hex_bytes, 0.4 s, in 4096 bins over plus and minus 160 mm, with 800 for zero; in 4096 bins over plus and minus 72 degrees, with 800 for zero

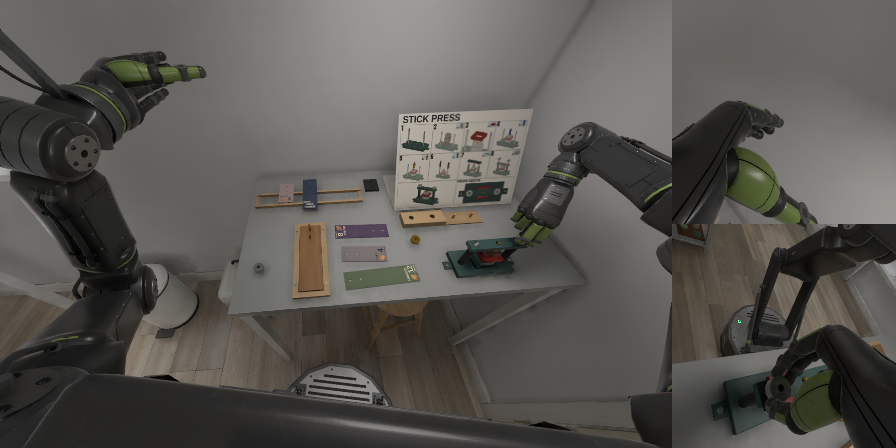R 465 446 325, 2 100 -1, -61 0 -79, 19, tips 15 28 124, 24 63 125, 6 62 125, -11 43 56, -22 42 51. L -252 117 419, 61 5 79, 79 -4 -61, 96, tips 15 12 123, 21 -106 124, 4 -106 125, -13 -107 122, -28 -104 102. Base. Camera 575, 0 78 63, 100 0 0

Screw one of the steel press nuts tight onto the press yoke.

80080182F80A7F9801F3A8008008008008008008008008008008008008008008008018027FC800800800000800800800800800800800800800800800800800800800800800800
